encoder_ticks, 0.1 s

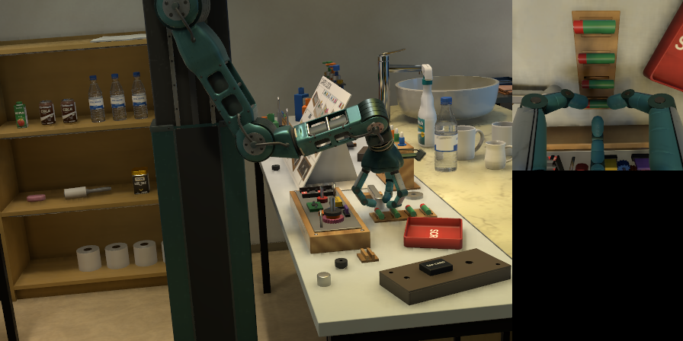R joints -77 19 88 38 -92 114, 113 432 850, 0 0 -100, 86 -51 0, 32, tips 0 -24 136, 21 12 136, -21 12 137. Torso joints 713. Base. Camera 1620 58 1373, -96 5 -26, 7 100 -7
1174,2270,3046,2476,996,3350,32,0,-24,136,21,12,136,-21,12,137,713,0,0,2048

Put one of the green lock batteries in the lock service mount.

1173,2263,3017,2475,1025,3329,32,0,-24,136,21,12,136,-21,12,137,714,0,0,2048
